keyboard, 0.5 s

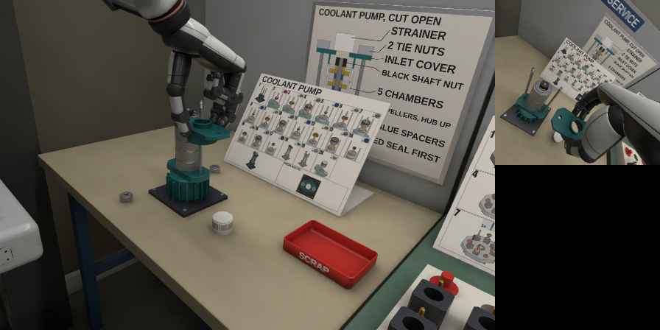R -71 211 646, 1 100 -1, 72 0 70, 54, tips 21 28 176, 34 103 178, 9 104 178, -14 60 80, -31 59 73. Base. Camera 457, 3 41 91, 100 -7 0

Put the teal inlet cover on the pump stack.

> a31 r72 w86 q1 x15
